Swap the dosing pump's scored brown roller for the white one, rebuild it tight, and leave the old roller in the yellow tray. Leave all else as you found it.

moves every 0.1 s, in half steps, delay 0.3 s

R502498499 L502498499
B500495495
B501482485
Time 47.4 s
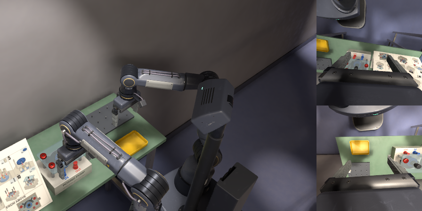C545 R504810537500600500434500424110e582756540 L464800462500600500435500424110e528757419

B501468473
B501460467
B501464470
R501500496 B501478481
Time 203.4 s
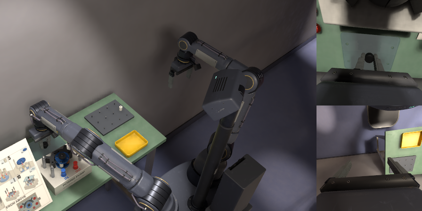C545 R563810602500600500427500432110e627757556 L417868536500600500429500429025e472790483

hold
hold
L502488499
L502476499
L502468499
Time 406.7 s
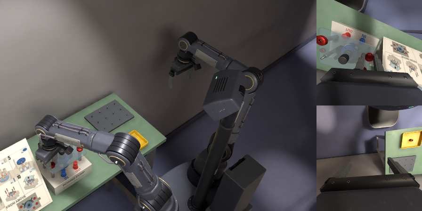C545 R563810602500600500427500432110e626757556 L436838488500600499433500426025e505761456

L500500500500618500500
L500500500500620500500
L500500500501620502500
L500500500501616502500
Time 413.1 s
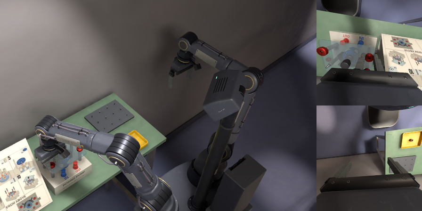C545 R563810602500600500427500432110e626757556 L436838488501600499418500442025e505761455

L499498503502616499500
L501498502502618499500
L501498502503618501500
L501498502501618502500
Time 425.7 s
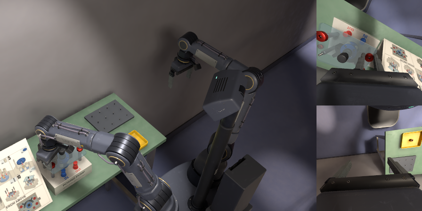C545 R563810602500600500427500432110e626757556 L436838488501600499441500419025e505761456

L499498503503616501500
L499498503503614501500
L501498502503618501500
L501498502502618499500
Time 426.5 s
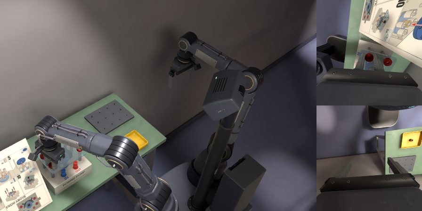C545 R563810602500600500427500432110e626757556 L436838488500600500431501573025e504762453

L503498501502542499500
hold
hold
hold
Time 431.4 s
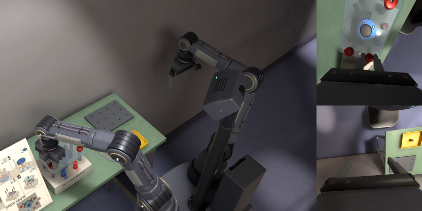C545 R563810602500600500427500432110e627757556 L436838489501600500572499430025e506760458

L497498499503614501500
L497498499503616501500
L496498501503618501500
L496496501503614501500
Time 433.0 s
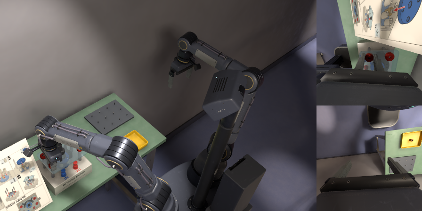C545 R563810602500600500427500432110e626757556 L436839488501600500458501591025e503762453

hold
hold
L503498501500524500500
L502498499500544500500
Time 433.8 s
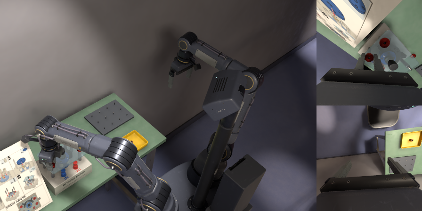C545 R563810602500600500427500432110e626757556 L436839488500600500518500598025e503762452

hold
hold
hold
hold
L502498499
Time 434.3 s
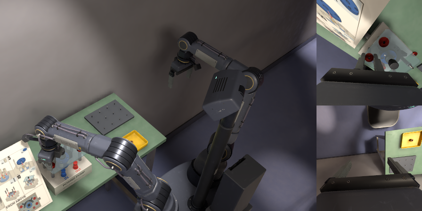C545 R563810602500600500427500432110e627757556 L436839488500600499519500598032e503762452

L502496499
L502482499
L503468503500496500500
L510456524500472500500
L517454549500444500500
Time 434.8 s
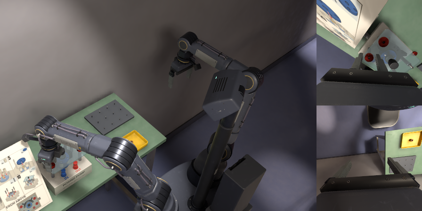C545 R563810602500600500427500432110e627757556 L436838489500600499520501598039e503762452

L528466581500424500500
L537484608500410500500
L538496618500404500500
L539498620500402500500
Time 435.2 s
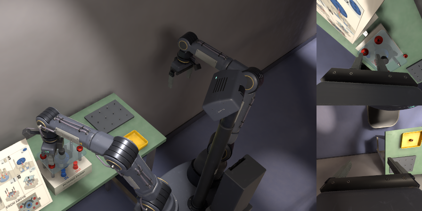C545 R563810602500600500427500432110e626757556 L438829496500600500490500600039e503762455

L538498618500402500500
L540502617500402500500
L539516615500402500500
L536536604500404500500
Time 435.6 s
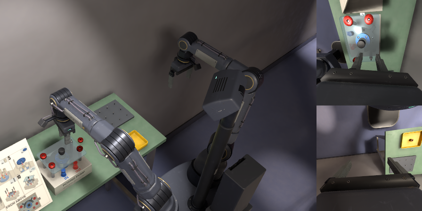C545 R563810602500600500427500432110e626757556 L446828523500600499427501569039e499763467

L525572574502402499500
L514604542503402501500
L505616513501406502500
L503608501500414500500e498512537
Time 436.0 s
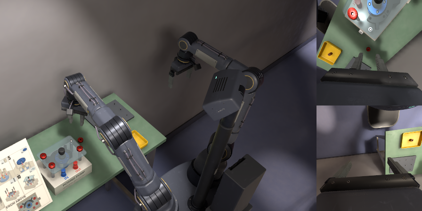C545 R563810602500600500427500432110e627757556 L454834547500600499400500502039e497767483

L501578497502436499500e500510530
L501550497502458499500
L501524497500480500500
L501508497500494500500
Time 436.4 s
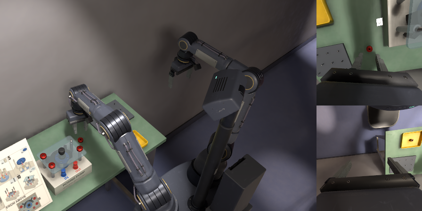C545 R563810602500600500427500432110e627757556 L455858550500600499420500439039e497770491

L501498497
hold
hold
hold
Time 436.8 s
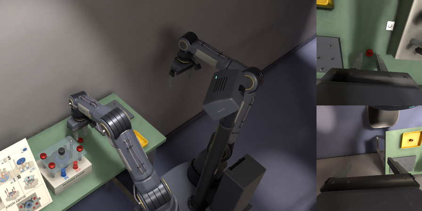C545 R563810602500600500427500432110e627757556 L455863550500600500429500429039e496770492

L500514500
L500530500
L501536497
L501530497
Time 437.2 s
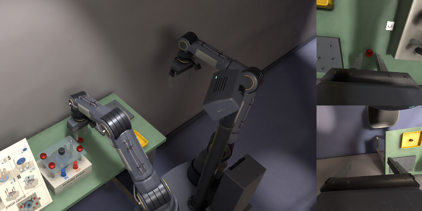C545 R563810602500600500427500432110e627757556 L455864550500600500429500429039e496771493

L501518497
hold
hold
L500498500501500502462
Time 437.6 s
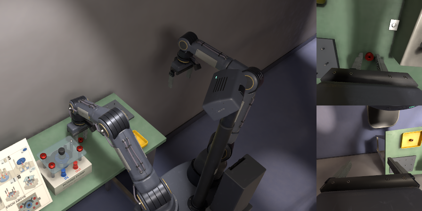C545 R563810602500600500427500432110e627757556 L455870550501600500429500429039e495772494

hold
hold
L501498497
hold
hold
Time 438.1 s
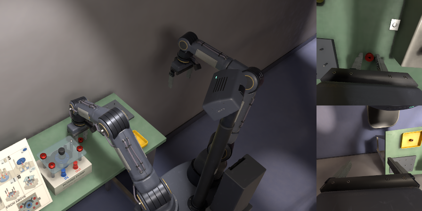C545 R563810602500600500427500432110e627757556 L455870550500600500429500429038e495772494

hold
hold
L502482499
L502462499500494500500
L502442499500462500500
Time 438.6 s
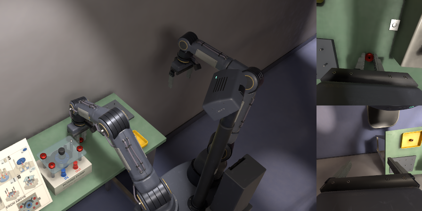C545 R563810602500600500427500432110e627757556 L455870550500600500429500429025e495772494

L501428497500426500500
L499418498500406500500
L499412498499396498500
L501408497499392498500
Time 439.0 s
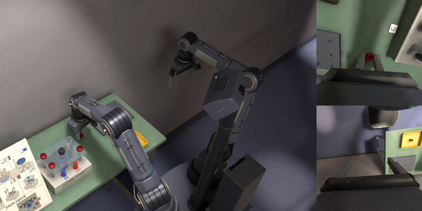C545 R563810602500600500427500432110e627757556 L455859550500600500452500412025e499769492

L501410491500392500500
L496420476500392500500
L491428456500390500500
L486450435500392500500
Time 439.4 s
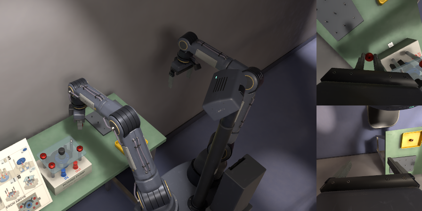C545 R563810602500600500427500432110e627757556 L455840549500600500529500404025e506765491

L485476420500392500500
L483498413499392498500
L482512417499396498500
L489522443498418501500
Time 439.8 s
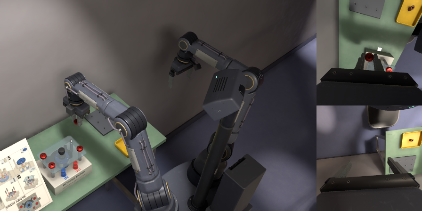C545 R563810602500600500427500432110e627757556 L452829537500600500590500457025e511761484

L495526468498442501500
L499518485500472500500
L501506496500490500500
hold
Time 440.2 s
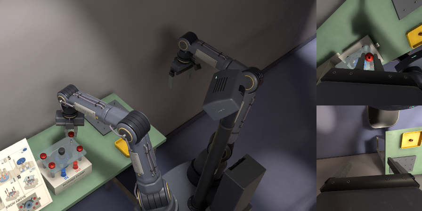C545 R563810602500600500427500432110e627757556 L449833524500600500598500519025e513759480

hold
L501506497
L503514497
L501516497
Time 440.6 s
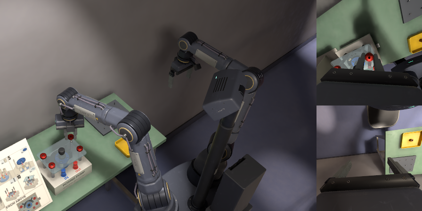C545 R563810602500600500427500432110e627757556 L449834523500600500597500524025e513759480

L501516497
hold
L499502498
hold
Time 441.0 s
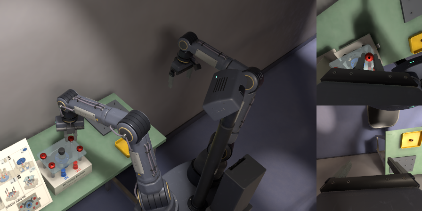C545 R563810602500600500427500432110e627757556 L450837523501600500597499523025e512759481

hold
L499500498501550502500
L499500498501598502500
L499500498501612502500
L499500498501614502500
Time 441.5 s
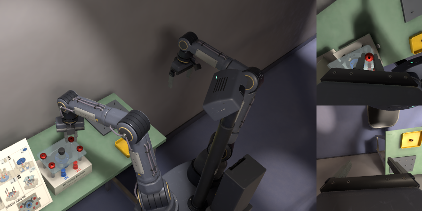C545 R563810602500600500427500432110e627757556 L450837523501600500598499518025e512759480

L499500498501618502500
L500500500503618501500
L500500500502614499500
L500500500502616499500
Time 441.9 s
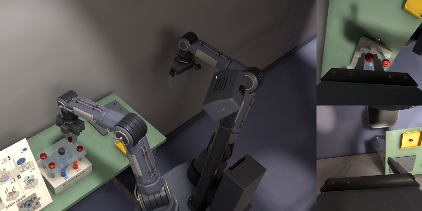C545 R563810602500600500427500432110e627757556 L450837523500600499578499437025e509760476

L500500500503618501500
L500500500503614501500
L499500498502614499500
L499500498502618499500
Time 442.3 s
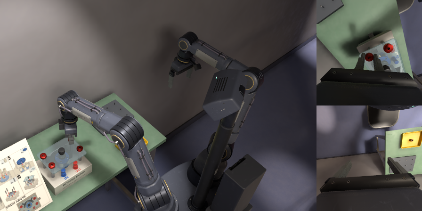C545 R563810602500600500427500432110e627757556 L450838523500600499512499401025e507760473

L499500498503616501500
L499500498503614501500
L499500498500616500500
L499500498500616500500
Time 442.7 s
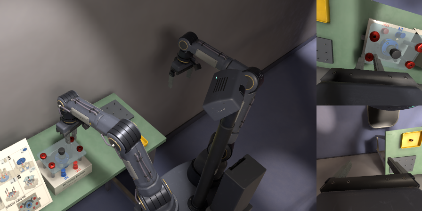C545 R563810602500600500427500432110e627757556 L450838523500600499424500435025e504761470

L499500498502616499500
L499500498500616500500
L499500498501614502500
L499500498502614499500
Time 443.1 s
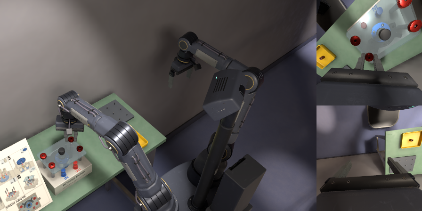C545 R563810602500600500427500432110e626757556 L450838523500600500400500506025e503762468

L499500498500616500500
L499500498501616502500
L500500500503614501500
L500500500503608501500
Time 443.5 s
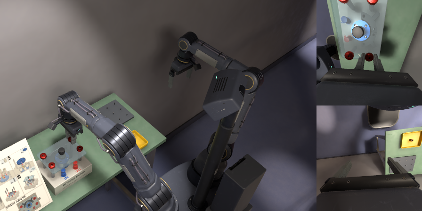C545 R563810602500600500427500432110e626757556 L450838523501600500450501587025e500763466

L500500500503566501500
L500500500500524500500
hold
hold
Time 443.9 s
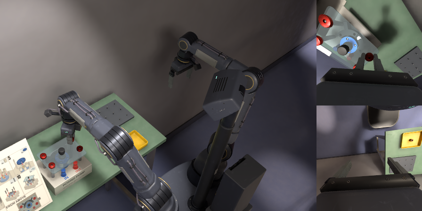C545 R563810602500600500427500432110e626757556 L450838523500600499528500596025e499763464

L500500500502498499510
L500500500503498501508
hold
L500500500500500500500
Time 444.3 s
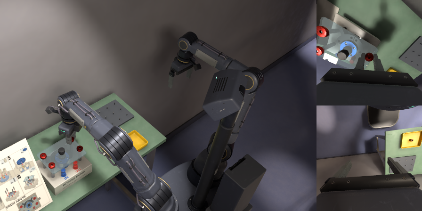C545 R563810602500600500427500432110e626757556 L450838523500600499532501595025e499764464

hold
L501498497
L501498497500490500500
L501498497500450500500
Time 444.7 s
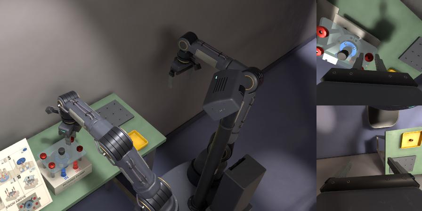C545 R563810602500600500427500432110e626757556 L449838523500600500533500595033e499764464

L502498499500408500500
L504498501500386500500
L502498499500384500500e513494513
L501498497500384500500
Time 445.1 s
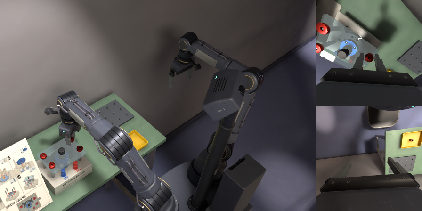C545 R563810602500600500427500432110e627757556 L449838523500600500507500600033e499763465

L502498499500386500500
L502498499500384500500
L502500499500386500500
L502500499498384501500
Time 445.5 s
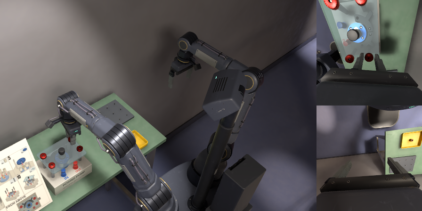C545 R563810602500600500427500432110e627757556 L449838523500600500436500577033e501762467

L502498499499384498500
L502498499500386500500
L501498497500384500500
L501498497500386500500
